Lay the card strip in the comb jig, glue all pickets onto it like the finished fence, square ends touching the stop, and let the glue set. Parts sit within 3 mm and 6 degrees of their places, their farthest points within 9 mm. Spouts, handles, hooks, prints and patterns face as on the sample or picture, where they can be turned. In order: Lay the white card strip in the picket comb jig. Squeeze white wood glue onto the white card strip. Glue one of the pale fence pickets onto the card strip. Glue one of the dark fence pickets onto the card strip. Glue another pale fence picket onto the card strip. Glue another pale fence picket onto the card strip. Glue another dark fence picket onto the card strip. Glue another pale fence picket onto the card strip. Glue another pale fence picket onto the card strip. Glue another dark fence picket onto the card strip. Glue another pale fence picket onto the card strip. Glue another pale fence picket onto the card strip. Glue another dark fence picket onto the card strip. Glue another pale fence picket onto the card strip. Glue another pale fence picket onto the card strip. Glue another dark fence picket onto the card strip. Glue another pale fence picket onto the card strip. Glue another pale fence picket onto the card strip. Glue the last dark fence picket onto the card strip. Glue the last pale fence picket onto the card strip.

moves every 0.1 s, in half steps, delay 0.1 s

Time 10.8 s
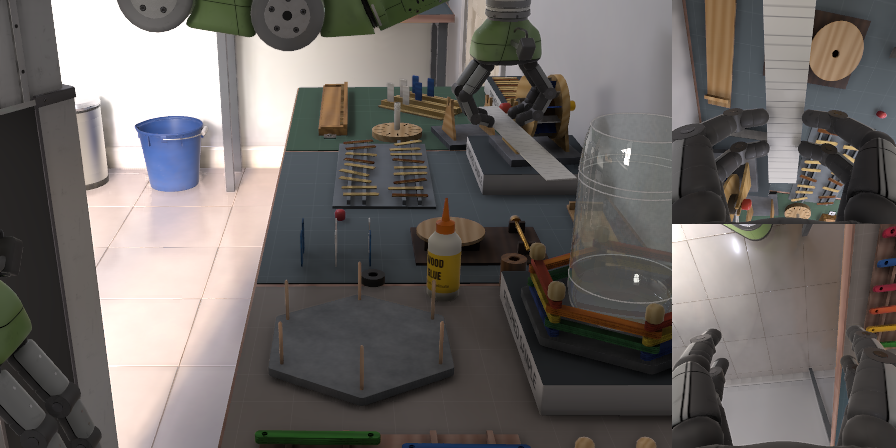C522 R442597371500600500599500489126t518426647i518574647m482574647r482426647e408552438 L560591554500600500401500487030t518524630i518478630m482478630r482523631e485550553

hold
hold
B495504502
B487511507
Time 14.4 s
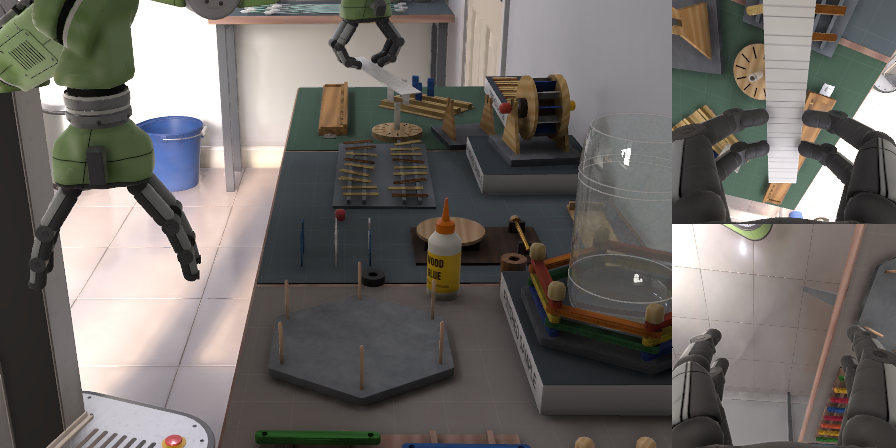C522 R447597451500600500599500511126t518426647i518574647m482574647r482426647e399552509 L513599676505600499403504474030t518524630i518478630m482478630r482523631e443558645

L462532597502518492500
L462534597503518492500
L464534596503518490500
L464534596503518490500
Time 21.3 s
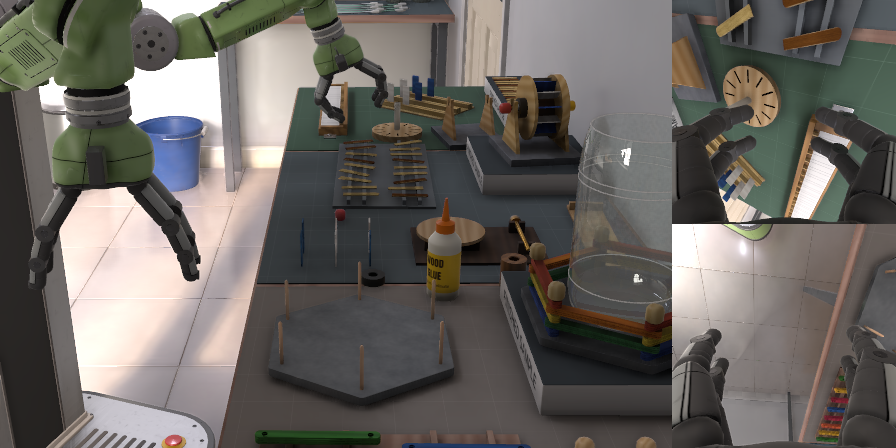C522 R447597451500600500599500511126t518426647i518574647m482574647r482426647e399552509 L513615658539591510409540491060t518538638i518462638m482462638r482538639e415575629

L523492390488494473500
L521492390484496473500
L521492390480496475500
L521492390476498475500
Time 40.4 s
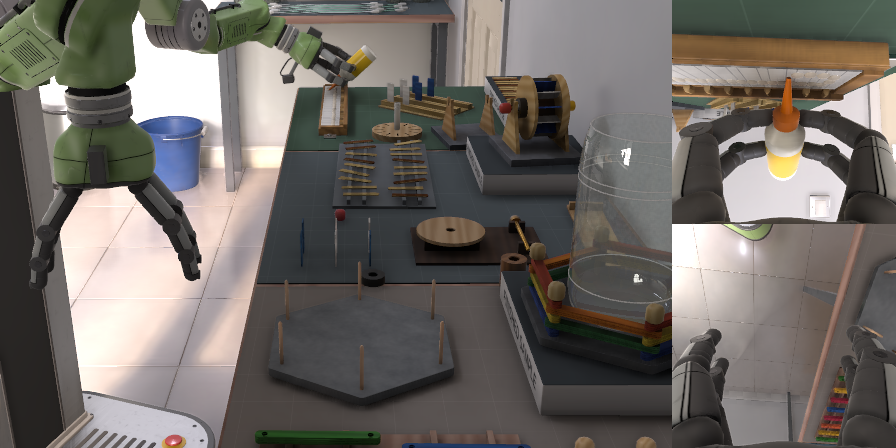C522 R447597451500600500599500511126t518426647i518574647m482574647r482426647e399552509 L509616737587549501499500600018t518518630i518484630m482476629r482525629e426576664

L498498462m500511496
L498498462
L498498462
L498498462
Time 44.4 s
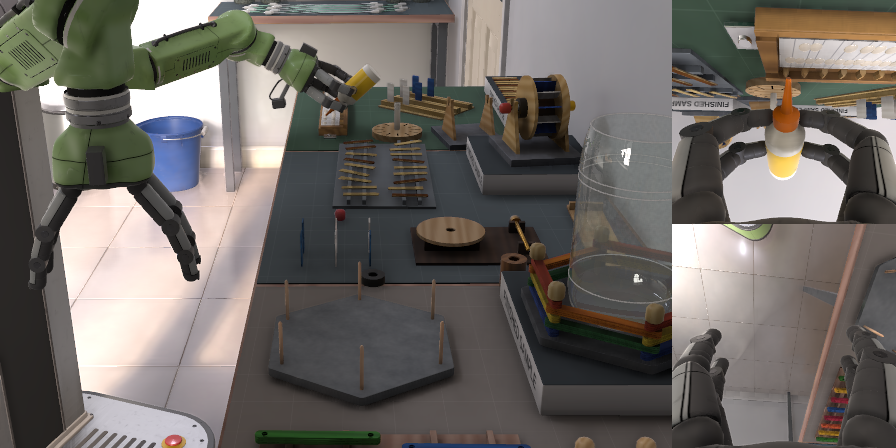C522 R447597451500600500599500511126t518426647i518574647m482574647r482426647e399552509 L508610669587549500500500600017t519518630i518484630m482476630r482525629e398582616

hold
hold
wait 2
L500500502
hold
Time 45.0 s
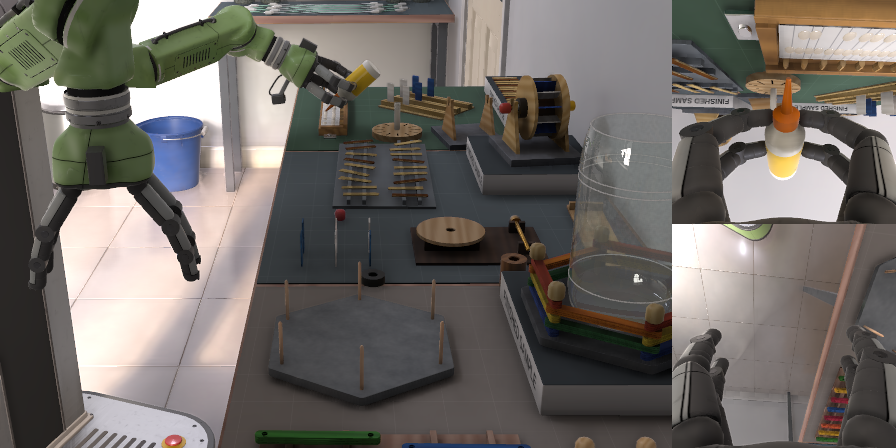C522 R447597451500600500599500511126t518426647i518574647m482574647r482426647e399552509 L508609669587549500500500600017t519518630i518484630m482476630r482525629e398582616

hold
hold
L498514502
L500526502
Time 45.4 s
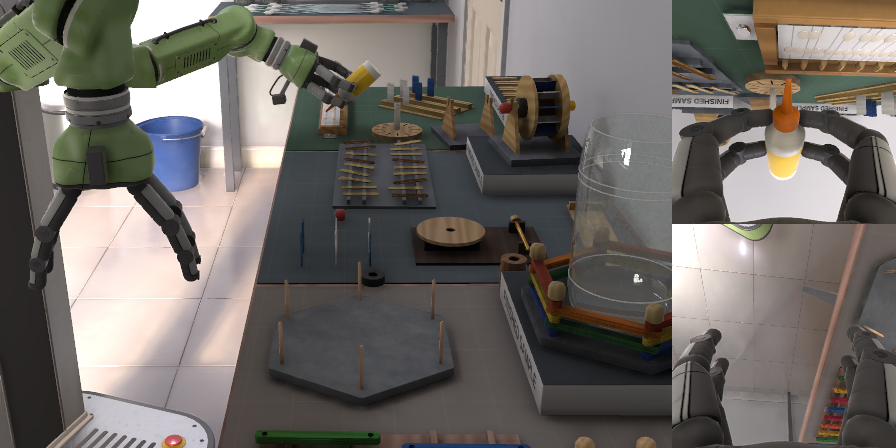C522 R447597451500600500599500511126t518426647i518574647m482574647r482426647e399552509 L508610670587549500500500600017t519518630i518484630m482476630r482525629e399582616

L500528502
L498522500
L496516500
L498510502
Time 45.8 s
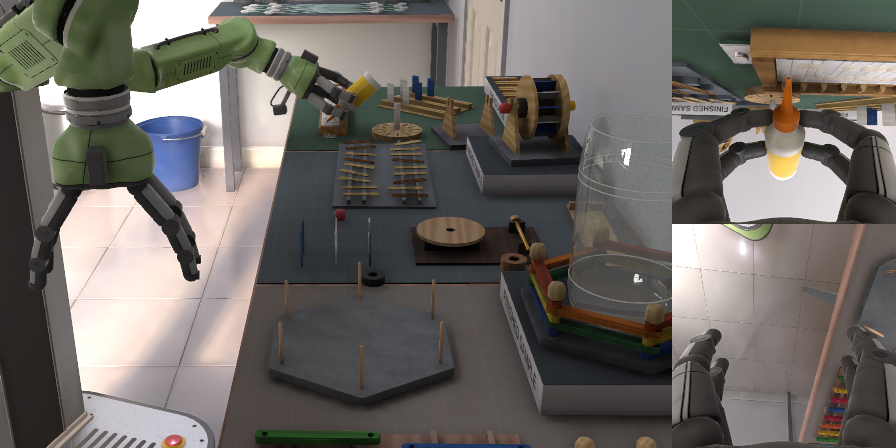C522 R447597451500600500599500511126t518426647i518574647m482574647r482426647e399552509 L509615670587549500500500600017t519518630i518484630m482476630r482525629e399582616

L498504508
L499500514
L497498522t500497499
L498498528
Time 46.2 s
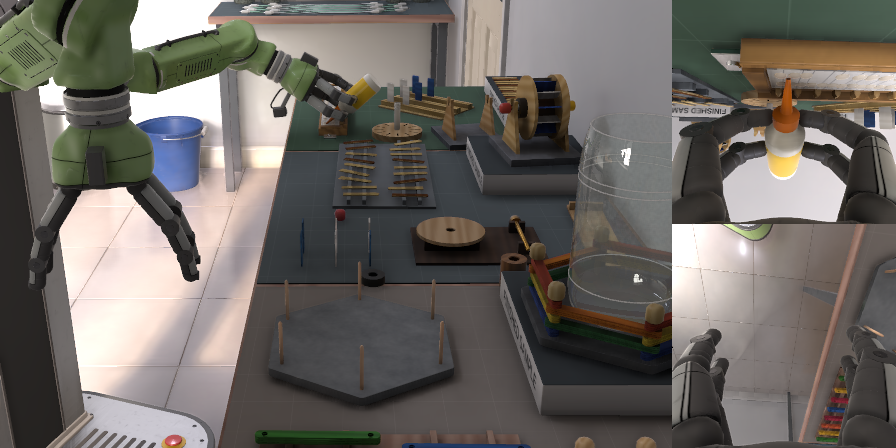C522 R447597451500600500599500511126t518426647i518574647m482574647r482426647e399552509 L509616672587549500500500600017t519518630i518484630m482476630r482525629e400583617

L500500532t500498499i500507497m500509496r500489495
L500498532t500499500i500505498m500507497r500491496
L498494536
L499492542
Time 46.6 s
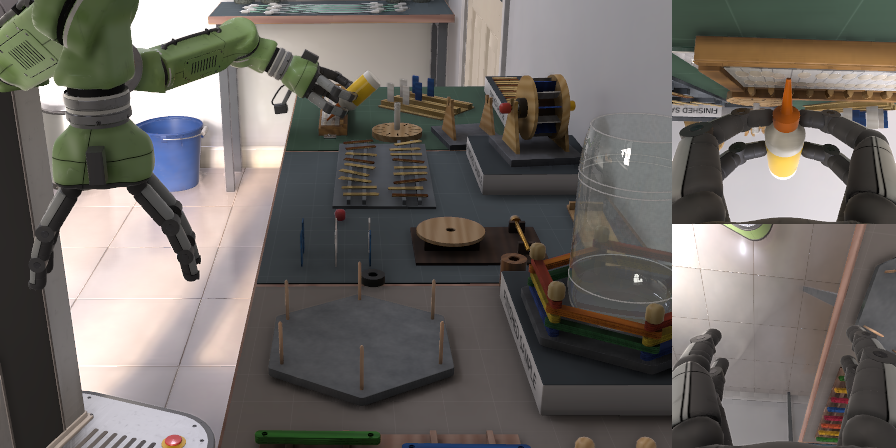C522 R447597451500600500599500511126t518426647i518574647m482574647r482426647e399552509 L509616679587549500500500600018t519518630i518484630m482476630r482525629e404583620

L499492552
L500494562
L500498564
L498504558t500498499i500506497m500508497r500490496
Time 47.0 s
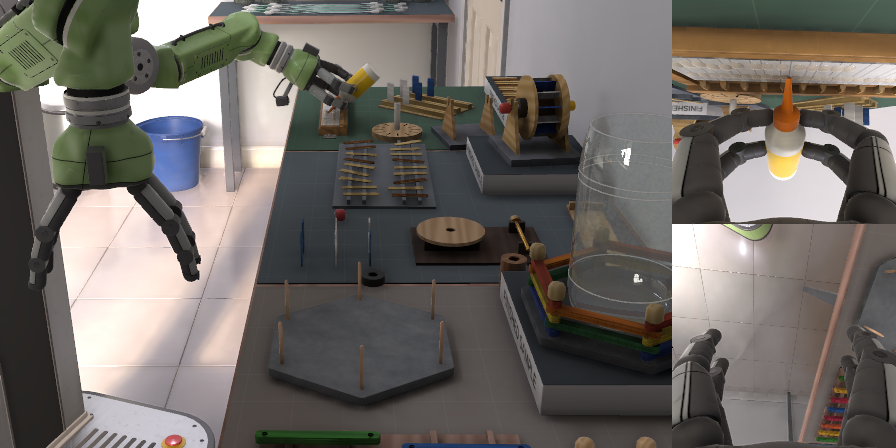C522 R447597451500600500599500511126t518426647i518574647m482574647r482426647e399552509 L509615690588548500500500600018t519518630i518484630m482476630r482525629e410584627

L497506546t500497498i500507496m500509496r500488495
L498504536t500496498i500509495m500510495r500487494
L500502528
L498500526i500508496
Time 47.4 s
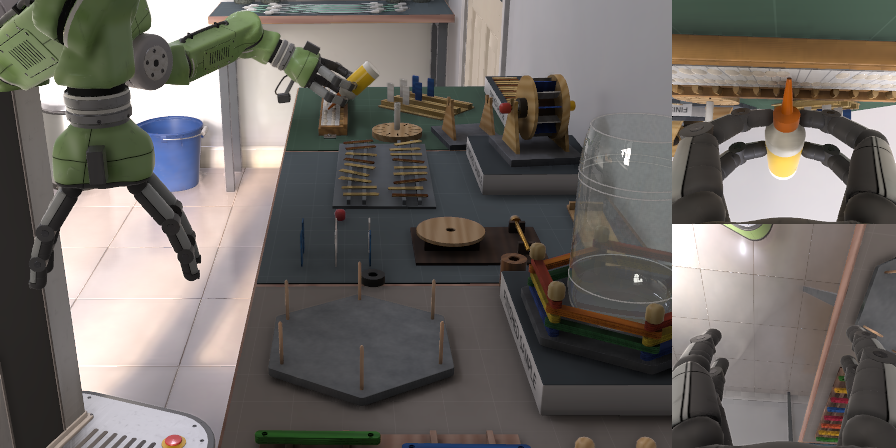C522 R447597451500600500599500511126t518426647i518574647m482574647r482426647e399552509 L509616699587548500500500600017t519518630i518485629m482477629r482525629e414584633

L498498526
L498498526
L499490520
L499482512
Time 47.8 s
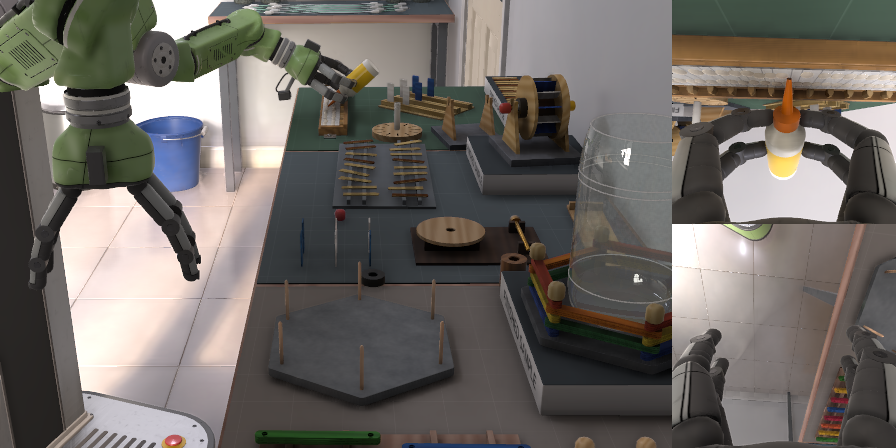C522 R447597451500600500599500511126t518426647i518574647m482574647r482426647e399552509 L509616704587549500500500600017t519518630i518485629m482477629r482525629e416584637

L498470502
L498464494
L498474494
L498490496
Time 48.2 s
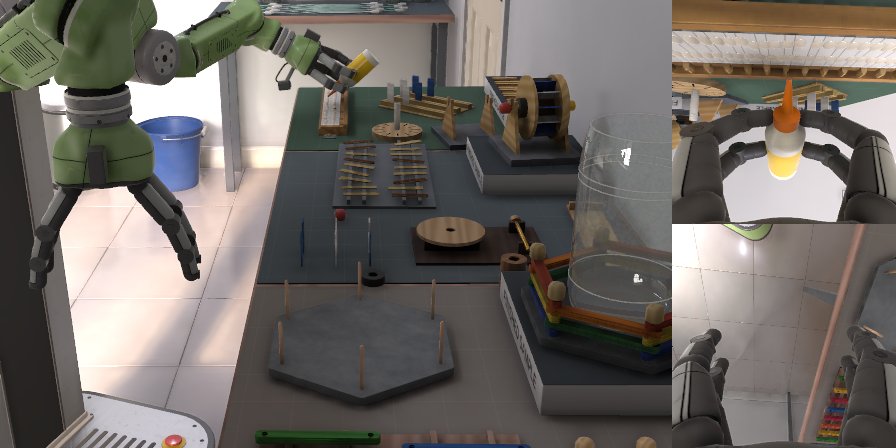C522 R447597451500600500599500511126t518426647i518574647m482574647r482426647e399552509 L509610703587549500500500600017t519518630i518485629m482477629r482525629e416583637

hold
hold
L502488494
L503476480
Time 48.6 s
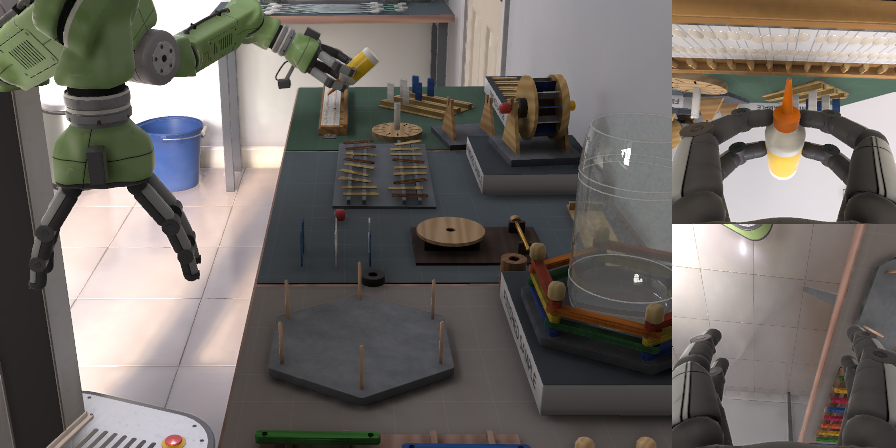C522 R447597451500600500599500511126t518426647i518574647m482574647r482426647e399552509 L509609703587549500500500600017t519518630i518485629m482477629r482525629e416583636

L509470453496498500500
L517472425490498499500
L522476404482498499500
L523482394474496498500
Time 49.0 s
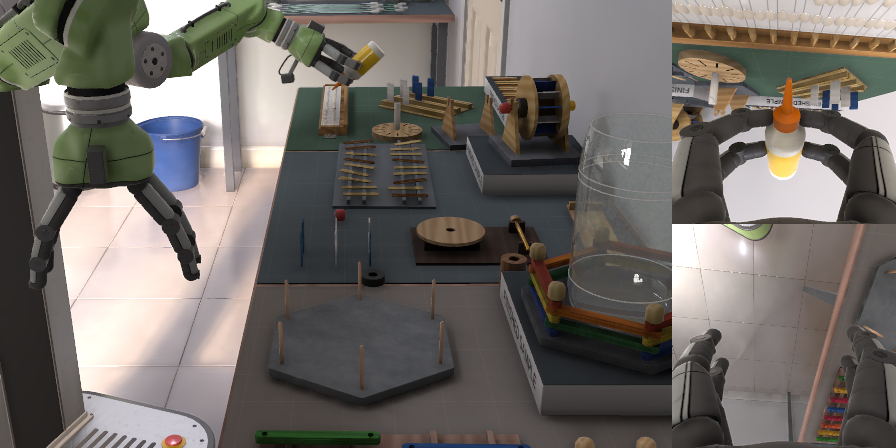C522 R447597451500600500599500511126t518426647i518574647m482574647r482426647e399552509 L513604689587549498498507600017t519518630i518485629m482477629r482525629e412583629

L525486390464496498500
L527490392456494499500
L527492392450494501500
L527494392448494503500
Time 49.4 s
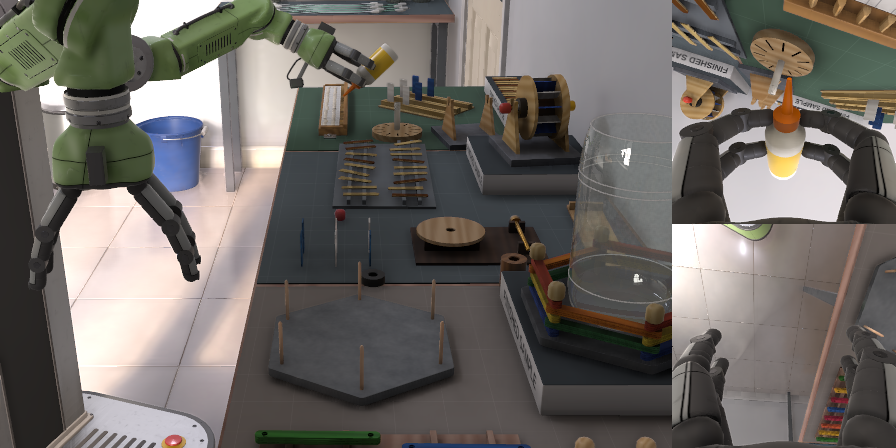C522 R447597451500600500599500511126t518426647i518574647m482574647r482426647e399552509 L519602666588547489493535593017t519518630i518485629m482477629r482525629e406582623

L527494392446494505500
L525498392446494507500
L525496390446494509500m501510496
L525498390447494511500
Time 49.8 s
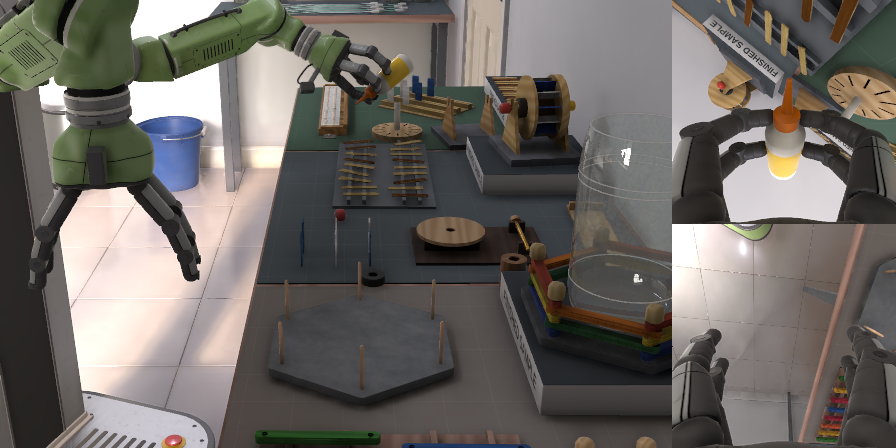C522 R447597451500600500599500511126t518426647i518574647m482574647r482426647e399552509 L524601643586545476486566574017t519518630i518485629m482477629r482525629e402581623

L525498390447494513500
L523498390447496515500
L521498390447496517500
L519496391447496519500
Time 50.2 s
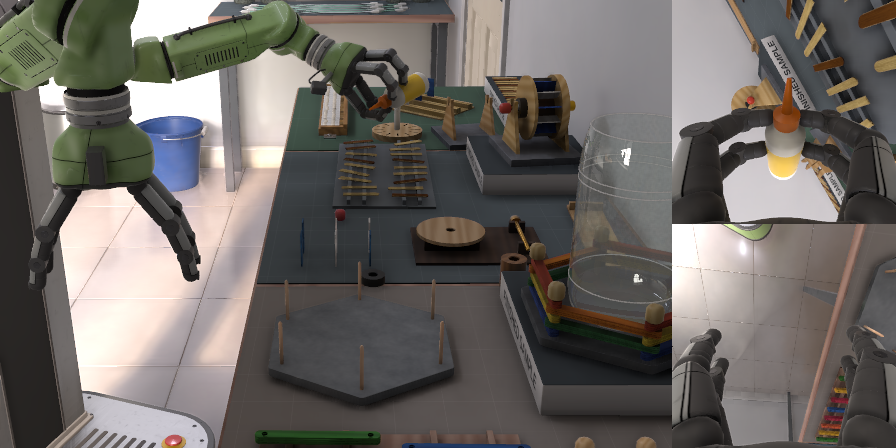C522 R447597451500600500599500511126t518426647i518574647m482574647r482426647e399552509 L529601620583543463475586544017t519518630i518485629m482477629r482525629e403580626

L517496391449496521500
L517496391449496521500
L515496389449496523500
L515498389450496527500
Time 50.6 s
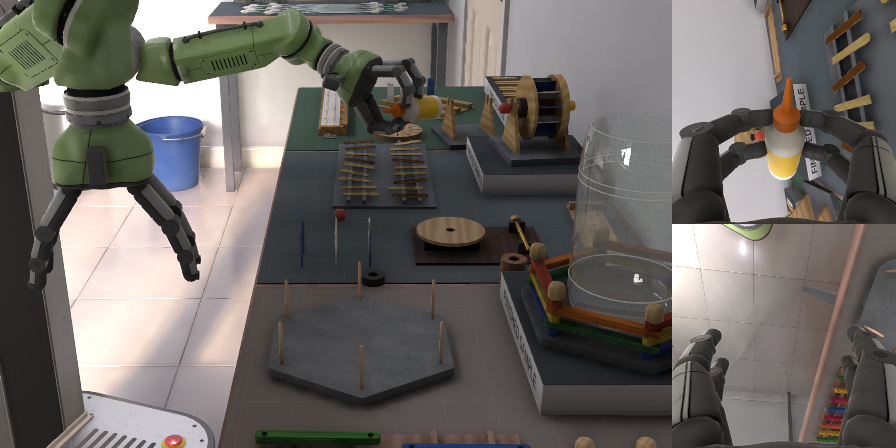C522 R447597451500600500599500511126t518426647i518574647m482574647r482426647e399552509 L533600596578540451460591510017t519518630i518485629m482477629r482525629e407580628

L513498389452498529500
L511496389454498531500
L509496387454498533500
L507496387454498533500
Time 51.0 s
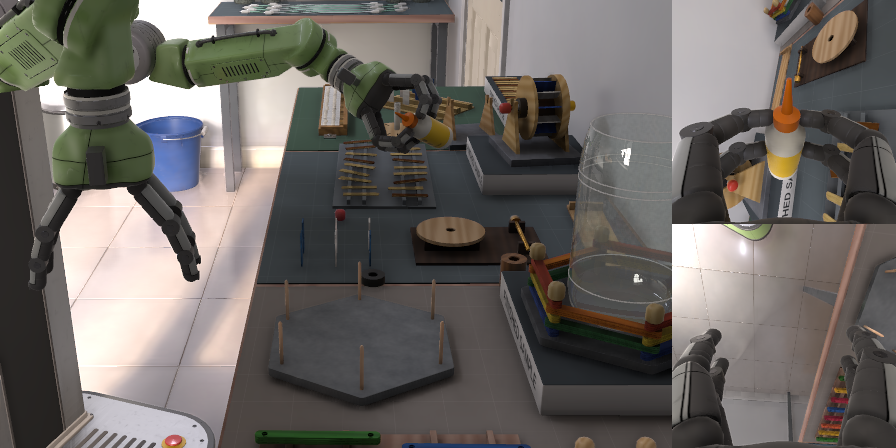C522 R447597451500600500599500511126t518426647i518574647m482574647r482426647e399552509 L535600572570538440441578480017t519518630i518485629m482477629r482525629e416579627

L505496389456498535500
L503496390458500537500
L503494388460500539500
L503496388460500541500
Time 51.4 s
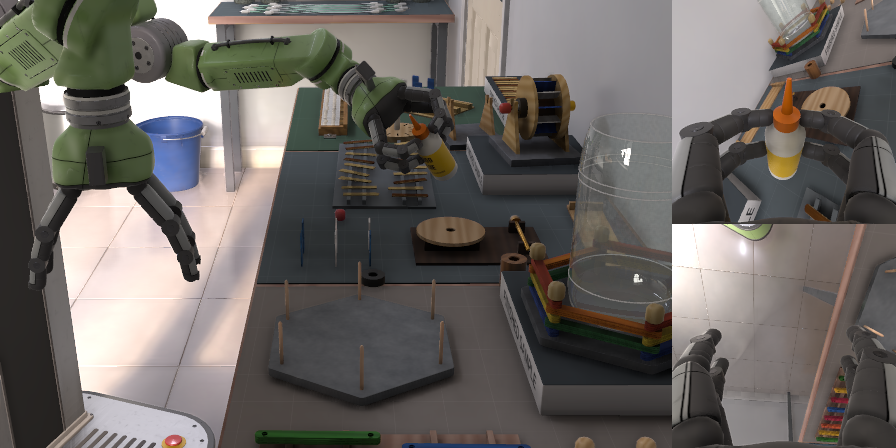C522 R447597451500600500599500511126t518426647i518574647m482574647r482426647e399552509 L536599549562535430424551459017t519518630i518485629m482477629r482525629e426577622

L501498388463500542500
L499498390465500542500
L499500388470500538500
L499504388476500532500
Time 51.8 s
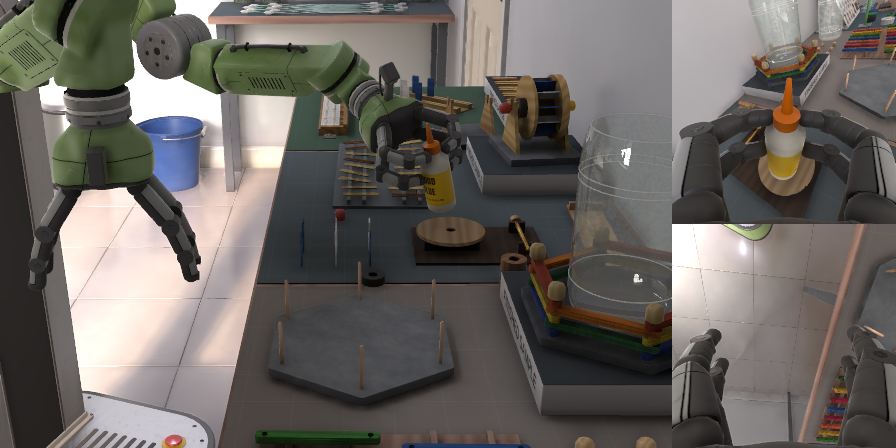C522 R447597451500600500599500511126t518426647i518574647m482574647r482426647e399552509 L536599525552533421415516450017t519518630i518485629m482477629r482525629e436574613

L499508390482500525500r501487494
L499516392487500519500r501487494
L500524402r501487494
L499532416498500504500
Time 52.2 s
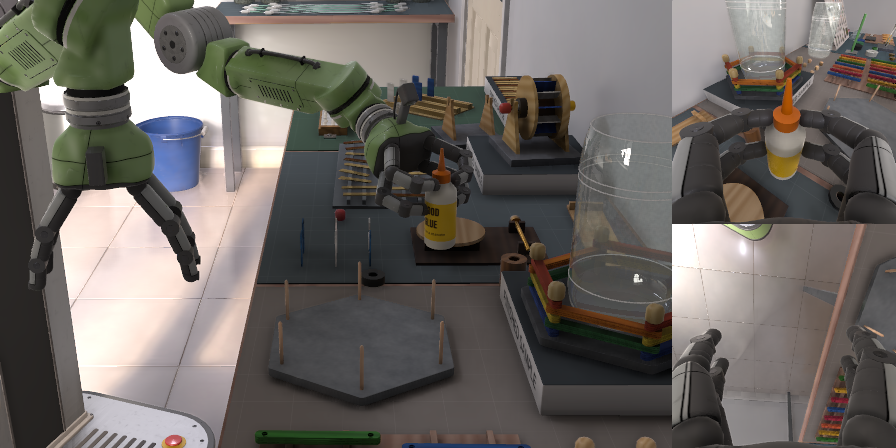C522 R447597451500600500599500511126t518426647i518574647m482574647r482426647e399552509 L535603502547532418414499450017t519518630i518485629m482477629r482525629e446569601

L501534446
L501530476
L502518498i501508497
Li501508497
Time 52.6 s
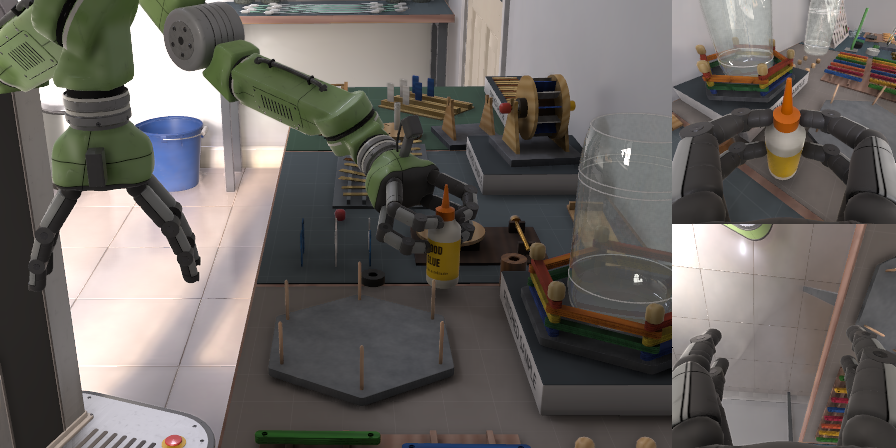C522 R447597451500600500599500511126t518426647i518574647m482574647r482426647e399552509 L535609494547532418414499450017t519518630i518485630m482477629r482525629e450567594

L500496504i501508496m501510496
Li501508496m501510496
Li501508496m501510496
Li501508496m501510496
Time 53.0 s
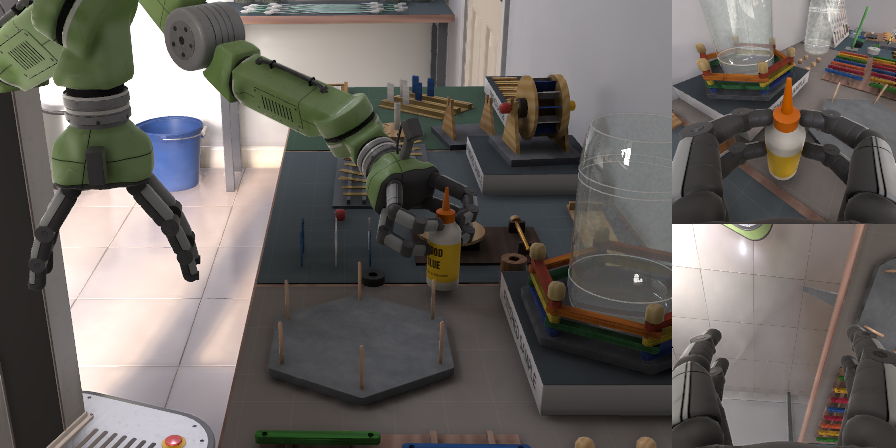C522 R447597451500600500599500511126t518426647i518574647m482574647r482426647e399552509 L536609494547532418414499450017t519518630i518485630m482477629r482525629e450567594

Li501508496m501510496
Li501508496m501510496
L498494504i501508496m501510496r501487493
Li501508496m501510496r501487493
Li501508496m501510496
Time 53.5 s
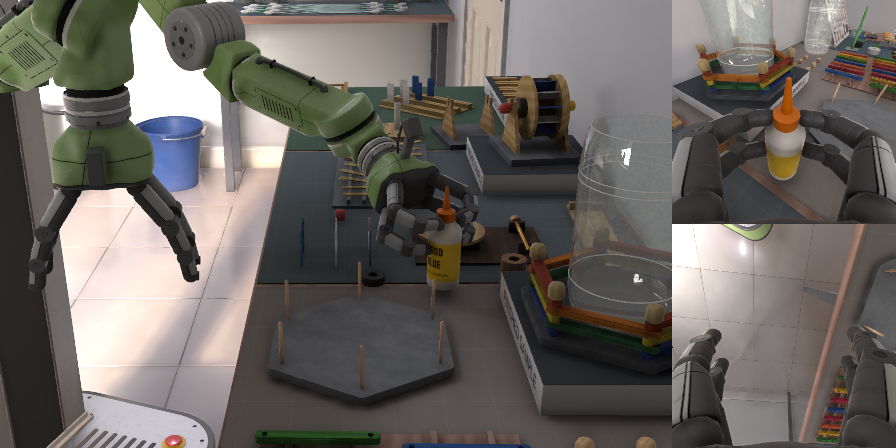C522 R447597451500600500599500511126t518426647i518574647m482574647r482426647e399552509 L536609494547532418414499450017t519518630i518485630m482477629r482525629e450567594

L498498502i501508496m501510496r501487494
L498502500i501508496m501510496r501487494
L498510500498500498500i501508496m501510496r501487494
L498514502496500498500i501508496m501510496r501487494
L498514504i501508496m501510496r501487494
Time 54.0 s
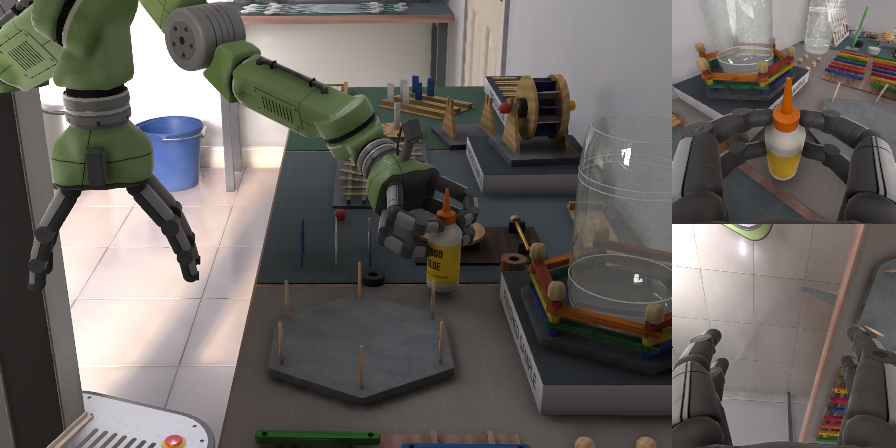C522 R447597451500600500599500511126t518426647i518574647m482574647r482426647e399552509 L536611494548531418414499450017t519518630i518485630m482477629r482525629e450567594

L500508504i501508496m501510496r501487494
Li501508496m501510496r501487494
Li501508496m501510496r501487494
Li501508496m501510496r501487494
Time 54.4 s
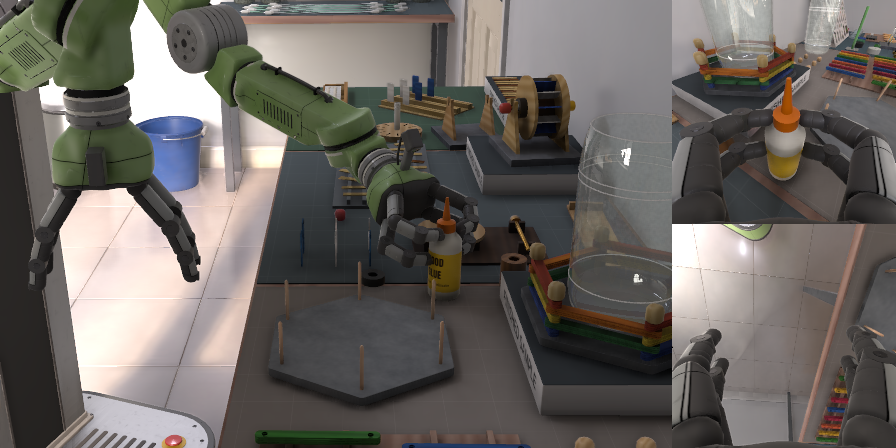C522 R447597451500600500599500511126t518426647i518574647m482574647r482426647e399552509 L536612494548531418414499450017t519518630i518485630m482477629r482525629e451567594

Li501508496m501510496r501487494
Li501508496r501487494
Li501508496r501487494
L496498502i501508496r501487494
Li501508496r501487494
Li501508496r501487494
Li501508496m501510497r501487494
Li501508496m501510497r501487494
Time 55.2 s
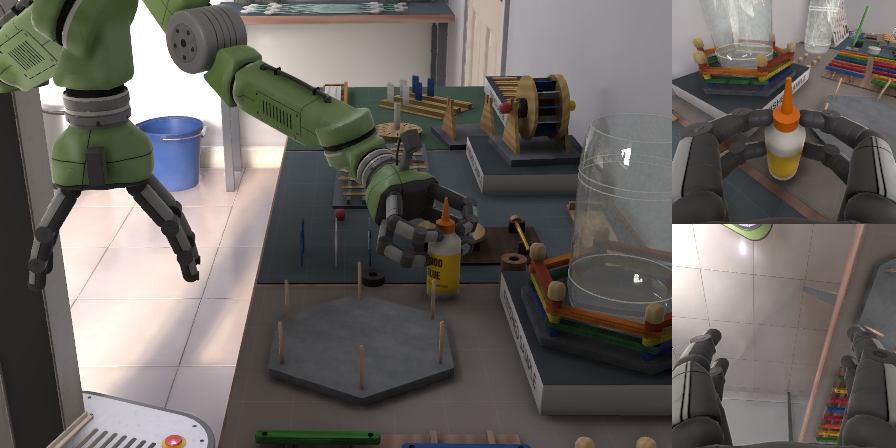C522 R447597451500600500599500511126t518426647i518574647m482574647r482426647e399552509 L536613494548531418414499450018t519518630i518484630m482476630r482525629e451568594

Lt500497499i501506497m501507497r501490496
Lt500499500i500502499m500503499r500496499
Lt500501500i500499500m500499500r500501500
Lt500501500i500499500m500499500
Lt500502500i500498500m500498500r500502500
Lt500503500i500498500m500498500r500502500
Lt500508500i500493500m500494500r500506502
Lt500513502i500482502m500489507r500510509
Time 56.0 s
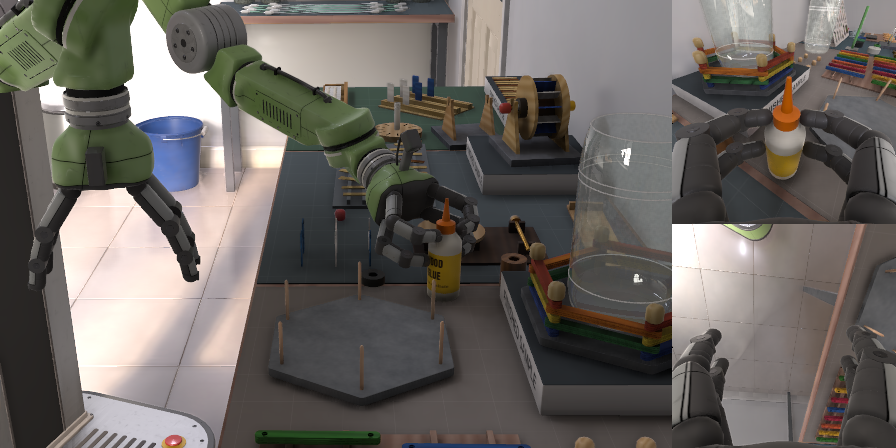C522 R447597451500600500599500511126t518426647i518574647m482574647r482426647e399552509 L536613494548531418414499450027t519523630i518480630m482472630r482529630e451568594

Lt500513507i500482507m500488511r500509512
Lt500508506m500493507r500507508
Lt500503503i500495504m500500501r500501501
Lm500502498r500498496
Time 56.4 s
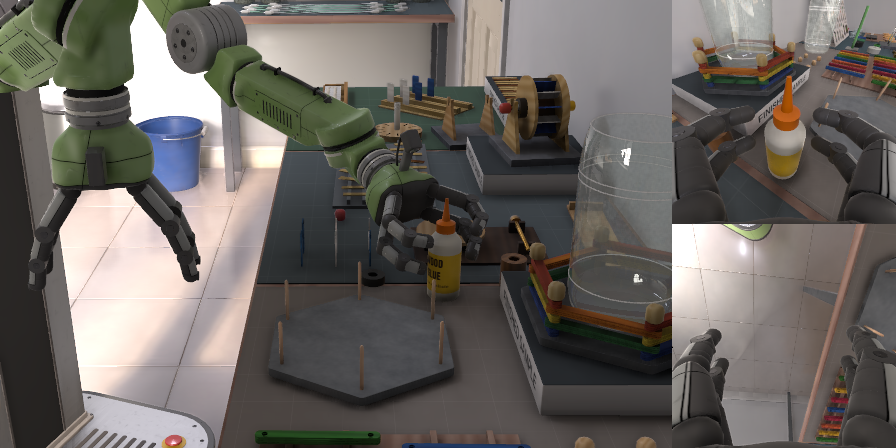C522 R447597451500600500599500511126t518426647i518574647m482574647r482426647e399552509 L536613494548531418414499450057t519536636i518463637m482462639r482539641e451568594

L498496504r500498497
L495494510
L489492519t500502501
L484486529
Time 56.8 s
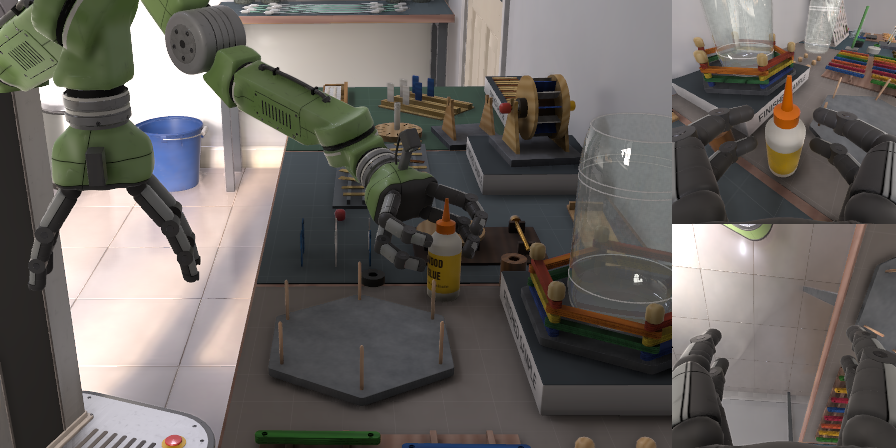C522 R447597451500600500599500511126t518426647i518574647m482574647r482426647e399552509 L535612495548531418414499450057t519536637i518463637m482463637r482537638e449569595

L478480539t500501501
L475472546
L473468546
L478472533
